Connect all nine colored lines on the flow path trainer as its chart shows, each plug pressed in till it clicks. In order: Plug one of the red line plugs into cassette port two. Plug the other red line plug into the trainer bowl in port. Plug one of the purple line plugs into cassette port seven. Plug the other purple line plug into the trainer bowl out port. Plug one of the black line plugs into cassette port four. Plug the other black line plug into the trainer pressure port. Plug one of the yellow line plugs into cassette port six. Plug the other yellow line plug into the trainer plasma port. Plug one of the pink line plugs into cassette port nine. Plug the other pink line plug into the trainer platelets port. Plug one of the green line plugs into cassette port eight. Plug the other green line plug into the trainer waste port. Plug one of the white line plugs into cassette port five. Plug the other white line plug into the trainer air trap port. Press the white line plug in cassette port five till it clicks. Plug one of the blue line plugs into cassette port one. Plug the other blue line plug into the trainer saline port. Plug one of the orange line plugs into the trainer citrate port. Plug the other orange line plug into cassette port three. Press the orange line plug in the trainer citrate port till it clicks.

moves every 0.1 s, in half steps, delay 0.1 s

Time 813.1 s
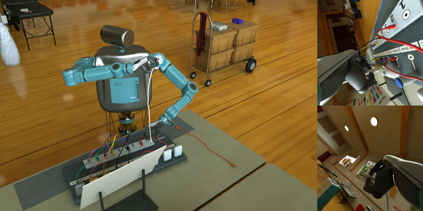C532 R501663600590544498544410499001t517534607i519556608m507545563e378677606 L489771576484555418598500482001t517466606i519445608m507455563e556734670

R502574500 L502574500
R500572502 L502570500e476528504
R500560502 L502560500
R500550500 L502550498
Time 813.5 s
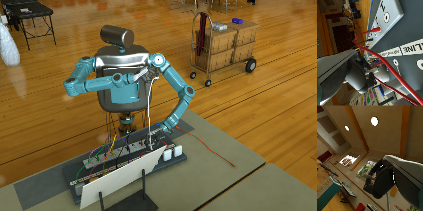C532 R501678600590544498544410499001t517534607i519556608m507545563e378692605 L490786576484555418598500482001t517466606i519445608m507455563e550741671

R500540500 L502540498
R500534500 L502532496
R500524500 L502524496
R500516500 L502516498
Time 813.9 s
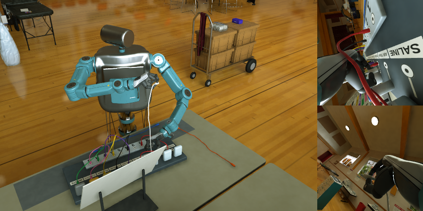C532 R501686600590544498544410499001t517534607i519556608m507545563e377700606 L490794575484555418598500482001t517466606i519445608m507455563e546745672

L502508498
R500502500
hold
hold
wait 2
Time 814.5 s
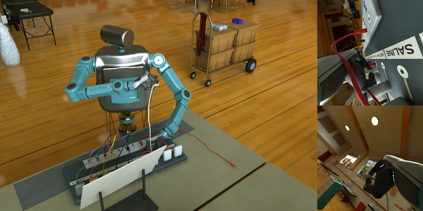C532 R501687600590544498544410499001t517534607i519556608m507545563e377702606 L490796575485555418598500482001t517466606i519445608m507455563e544746671

hold
R500504500 L496502500
R500506500 L494504498
R500508500 L490506497
R500508500 L488508497
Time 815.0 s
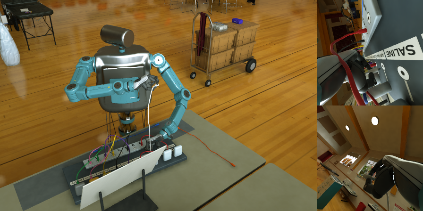C532 R501688600590544498544410499001t517534607i519556608m507545563e377703606 L489796575485555418598500482001t517466606i519445608m507455563e544747671

R500508500 L490510497
R500508500 L494508498
R500508500 L498506500
R500506500 L500506500
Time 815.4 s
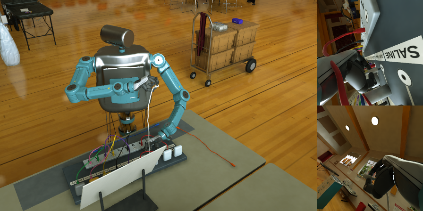C532 R501690600590544498544410499001t517534607i519556608m507545563e377704606 L487798574485555418598500482001t517466606i519445608m507455563e542748670

R500504500 L502506500
R500506500 L502506502
R500506500 L502506504
R500504500 L502508504
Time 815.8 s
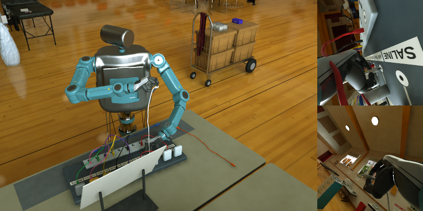C532 R501691600590544498544410499001t517534607i519556608m507545563e377705606 L488799574485554418598500482001t517466606i519445608m507455563e541748670

R500502500 L504508502
L504508504
R502502498 L504510504
R502504498 L506510506
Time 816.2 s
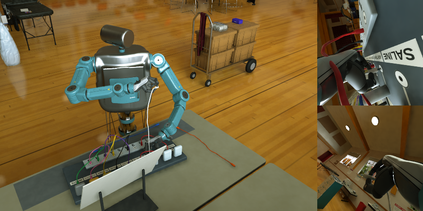C532 R501692600590544498544410499001t517534607i519556608m507545563e377706606 L488799574485554417598500482001t516466606i519445608m507455563e541748671

L508510505500500498500
L511510507
L513510507
L514510505
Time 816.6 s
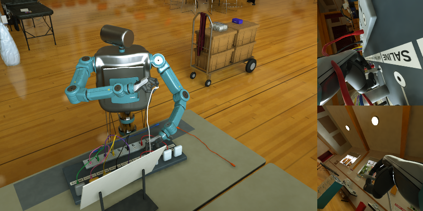C532 R501692600590544498544410499001t517534607i519556608m507545563e377706607 L488799575485554417598500482001t516466606i519444608m507455563e542748672

hold
hold
hold
hold
hold
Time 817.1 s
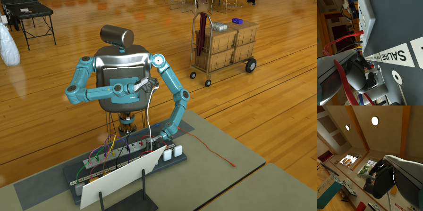C532 R501692600590544498544410499001t517534607i519556608m507545563e377706606 L489799575485554417598500482001t516466606i519444608m507455563e542748672

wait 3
R504502498 L506510502
L506512502
L504512504
R500500500
L506512506
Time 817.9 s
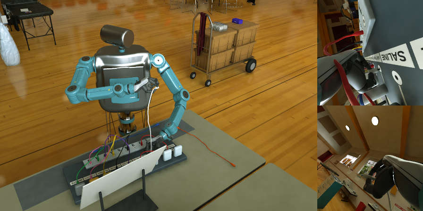C532 R501692600590544498544410499001t517534607i519556608m507545563e378706607 L489799576485554417598500482001t516466606i519444608m507455563e542748672

hold
R502500498 L508510501
L508510499
hold
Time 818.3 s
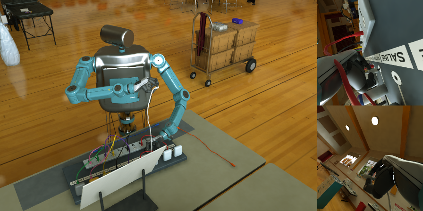C532 R501692600590544498544410499001t517534607i519556608m507545563e377706607 L490800576485554417598500482001t516466606i519444609m507455563e542748673

L504508500
L502508500
hold
hold
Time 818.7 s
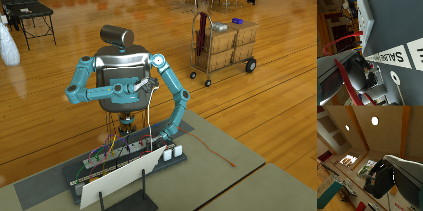C532 R501692600590544498544410499001t517534607i519556608m507545563e377706606 L490800576485554417598500482001t517466606i519444609m507455563e542748673

hold
hold
L506510500t504481489i505520486
L506512500t504479488i505521485
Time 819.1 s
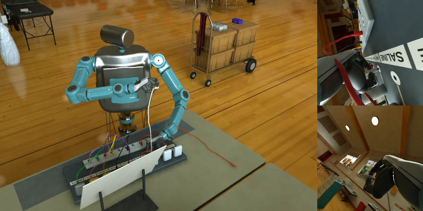C532 R501692600590544498544410499001t517534607i519556608m507545563e378706606 L490800576485554417598500482001t517466606i519444608m507455563e542748673

L506516502
L508516501
L508518503
L510518503
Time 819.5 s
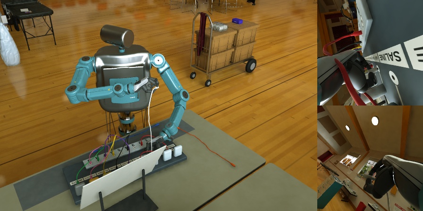C532 R501692600590544498544410499001t517534607i519556608m507545563e377706606 L490800575485554417598500482000t517465606i519444608m507455563e542749672

hold
L510518503
L510520503
L508522503
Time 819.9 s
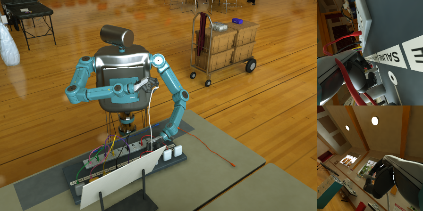C532 R501692600590544498544410499001t517534607i519556608m507545563e377706607 L490801576484554417598501482000t517465606i518444608m507455563e541749673

L508518501
L508520501
hold
hold
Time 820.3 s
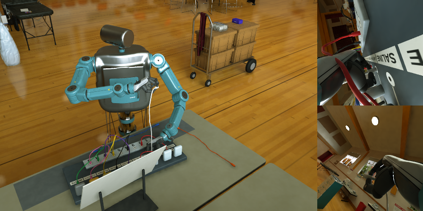C532 R501692600590544498544410500001t517534607i519556608m507545563e377706606 L490802576484554417598501482000t516465606i518444609m507455563e541750673

hold
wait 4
L506506502
L504498502t503485491i504517489e512492499
L502498502t501494497i501507497e510492499
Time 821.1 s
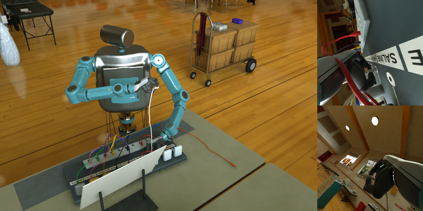C532 R501692600590544498544410499001t517534607i519556608m507545563e377706606 L490802576485554417598500482000t517465606i518444609m507455563e541749673

Lt499500500i500500501
Lt499501500i500499500
L502500500t499502499i500499499
Lt500503500i500499498
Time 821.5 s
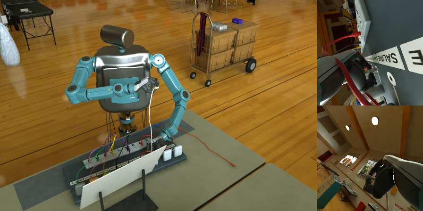C532 R501692600590544498544410499001t517534607i519556608m507545563e378706606 L490801576485554417598500482003t516466607i518442610m507455563e542749672

Lt500506500i500494499m500501502
Lt500504500i499493498m500501505
Lt501501500i499495499m500502507
Li500499499m499501507
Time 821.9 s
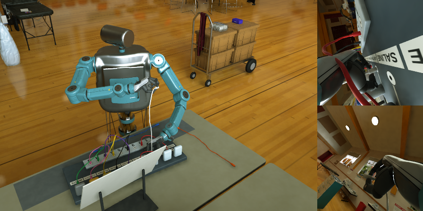C532 R501692600590544498544410499001t517534607i519556608m507545563e378706606 L490801576485554417598500482011t516472606i518435608m507456567e542748672

Li500501500m499500506
L500498506t501499500
L503496512
L503488522
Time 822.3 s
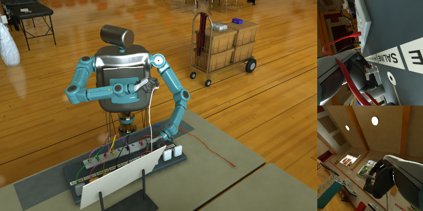C532 R501692600590544498544410499001t517534607i519556608m507545563e377706606 L490801576485554417598500482010t517470606i518435608m506457573e542748673

L506478530
L506458534
L506440532
L506424528
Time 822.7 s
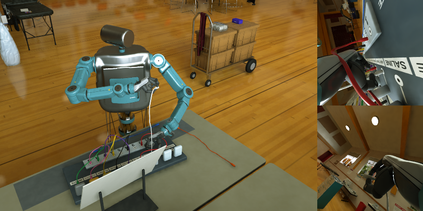C532 R501692600590544498544410499001t517534607i519556608m507545563e377706606 L492794583485554417598499482010t518470606i518435608m506457574e548745677

L506416526m500500501e553444510
L504406526
L504402528
L504404526
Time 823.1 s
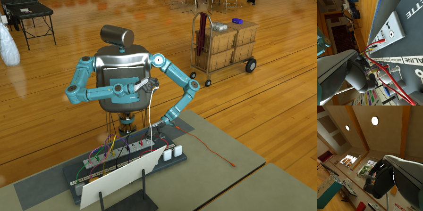C532 R501692600590544498544410499001t517534607i519556608m507545563e377706607 L493776588485554417598499482009t518470606i518435608m506457574e560734680

L503410522
L501432516
L501456510
L500478506
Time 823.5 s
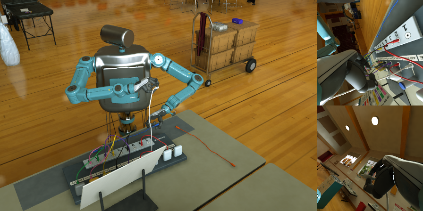C532 R501692600590544498544410499001t517534607i519556608m507545563e377706607 L493760592485554417598499482009t518470606i518435608m506457574e566724683

hold
hold
hold
hold
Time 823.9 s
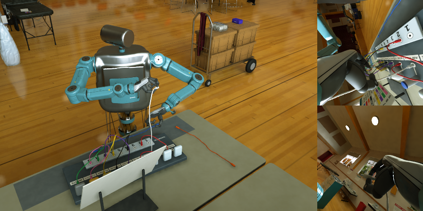C532 R501692600590544498544410499001t517534607i519556608m507545563e377706607 L493757593485554417598500482009t518470606i518435608m506457574e567723683

hold
R492510501 L500490500
R482520501 L500476500
R464538500498502500500 L500456500502496502500
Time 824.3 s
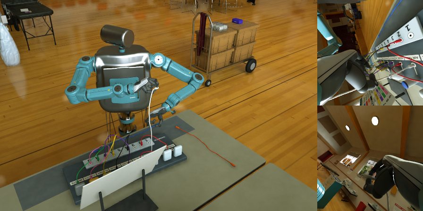C532 R500693600590544498544410499001t517534607i519556608m507545563e377706607 L493756593485554417598500482009t518470606i518435608m506457574e567723683

R450552501496504502500 L500444500504492506500
R442566500490508505500 L502442500509486511500
R438570502483512509500 L506448500511480515500
R438568504477516514500 L516462501515476519500
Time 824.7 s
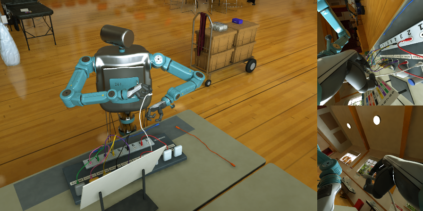C532 R490705600589546491546411502001t517534607i519556608m507545563e367714610 L494745593488557419599506490009t518470606i518435608m506457574e568719683

R442566506473518516500 L526476500517474521500
R444564506471518518500 L536488502517472521500
R446564506469516520500 L544494503515472521500
R446562506470516524500 L546496503515472521500
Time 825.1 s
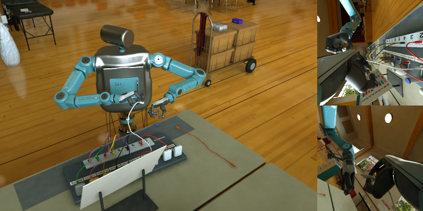C532 R477719600580551470557419513001t517534607i519556608m507545563e355722617 L500741594494566425597521511009t518470606i518435608m506457574e570716686

R446562504472514526500 L546498503517472521500
R446562504472512526500e453488519 L546498503517472521500
R446564504472508526500 L548498503515472521500
R446562504472506528500 L548498503515472521500
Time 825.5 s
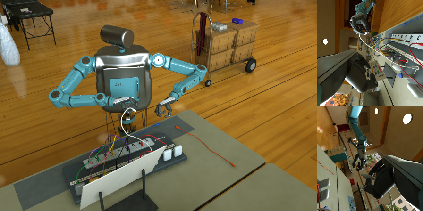C532 R465733600567556451572434523001t517534607i519556608m507545563e344723622 L510740595498574432589533533009t518470606i518435608m506457574e573711692

R448562504474506530500 L548496501517472521500
R448562502474504530500 L548496501517472521500
R448560502474500532500 L548498503517472521500
R448560502476498532500 L548498503517472521500
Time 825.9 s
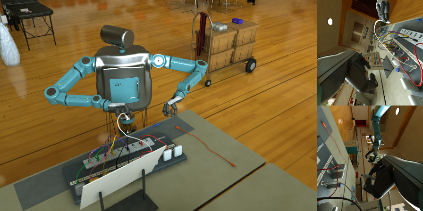C532 R453746600553557438584456531001t517534607i519556608m507545563e336720626 L520740596499581442574540554009t518470606i518435608m506457574e574705698

R450560503476496532500 L548498503517472521500
R450560501476494532500 L548498501515472521500
R452560499478494532500 L548498501515472521500
R460564495482494527500 L548498501517474521500
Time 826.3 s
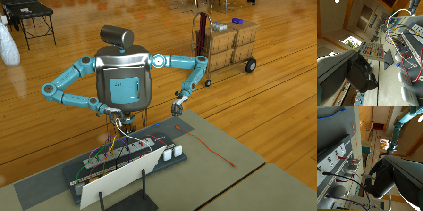C532 R442758600542556429590482540001t517534607i519556608m507545563e331715629 L531740597496587451554543572009t518470606i518435608m506457574e575698701

R471568488486494523500 L548498503517474519500
R489572479491496515500 L544498503515474517500
R504576470497498508500 L538498501513478515500
R514574465t503514493i503487491 L526500500509484511500
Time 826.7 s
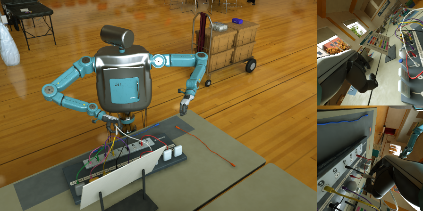C532 R437773596537554425590499544001t517534607i519556607m507545563e331716629 L540740598492592461533540586009t518470606i518435608m506457574e575692703

R517570463 L518498501505490508500
R517558463500500500500
R518548465 L502500500
R516536469
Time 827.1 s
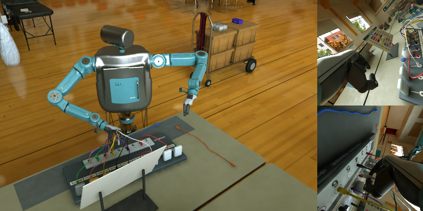C532 R441786588537554425590500544001t518534607i519556607m507545563e338726628 L543739598490592463526538589009t518470606i518435608m506457574e575690704

R512528475
R507518483
R503510492
R502504496
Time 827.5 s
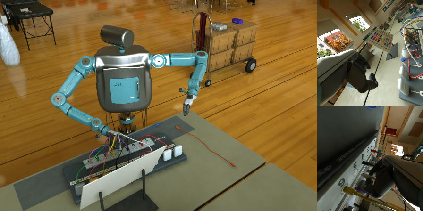C532 R443792584537555425590500544001t518534607i519556607m507545563e343730628 L543740598490592463526538589009t518470606i518435608m506457574e575690704

hold
L500500500502500500500
hold
hold
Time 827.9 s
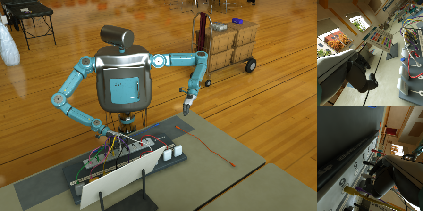C532 R443792583537555425590500544001t518534607i519555607m507545563e344731628 L543739598490593464526538589009t518470606i518435608m506457574e575690704

hold
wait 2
R498498500
hold
hold
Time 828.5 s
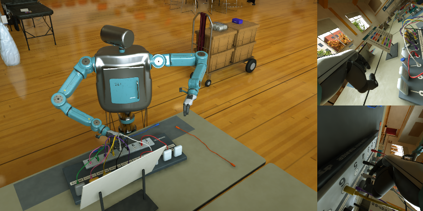C532 R443792583537555425590500544001t518534607i519555607m507545563e344731628 L543739598490593464526538589009t518470606i518435608m506457574e575691704

hold
R502504500
R502510502
R502514504
R502514504
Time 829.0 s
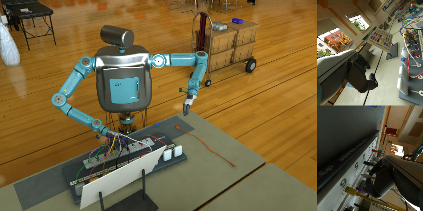C532 R443793584537555425590500544001t518534607i519555607m507545563e344731628 L543739598490593464526537589009t518470606i518435608m506457574e575691704

R500512502
R500508500
R500506500
R498506500
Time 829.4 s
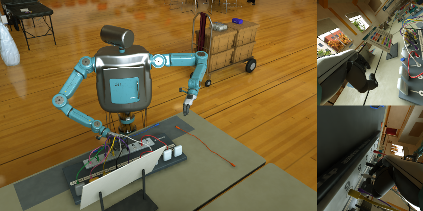C532 R443795584537555425590500544001t518534607i519555607m507545563e345733629 L543739598490593464526537589009t518470606i518435608m506457574e575691704

R496506502
R496504502
R496504502
R496506502
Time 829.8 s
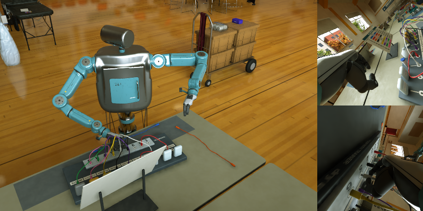C532 R443796584537554425590500544001t518534607i519556607m507545563e344734630 L543739598490593464526537589009t518470606i518435608m506457574e575691704

R496506500
R496504500502500502500
R496504498
R496504498502500502500
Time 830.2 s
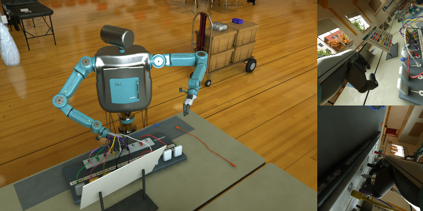C532 R443797585537555425590500544001t518534607i519556607m507545563e344734630 L543739598490593464526538589009t518470606i518435608m506457574e575691704

hold
hold
hold
R496506496t503520489i504483489
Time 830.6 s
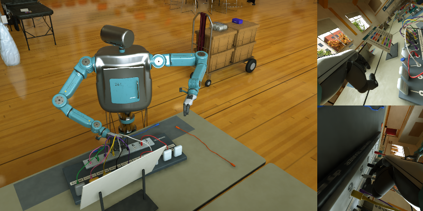C532 R443797585537556426590500545001t518534607i519556607m507545563e344734629 L543739598490593464526538589009t518470606i518435608m506457574e575691704

R494510494t503521488i504482488
R494512494t503521487i504481487
R492514497
R492514497
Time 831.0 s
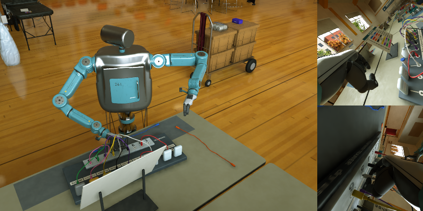C532 R442797584537556426589499545000t518535606i519556608m507545563e345734630 L543739598490593464526538589009t518470606i518435608m506457574e575691704

R490516497
R490516497
R490516497
R490518497
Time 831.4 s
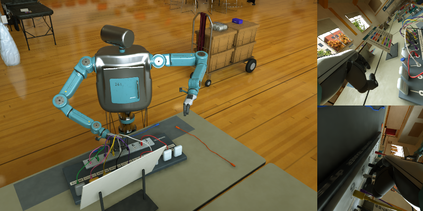C532 R442798584538555426589499545000t517535606i518557608m507545563e344735630 L543739598490593464526538589009t518470606i518435608m506457574e575691704

R490522497
R490522497
R492522497
hold
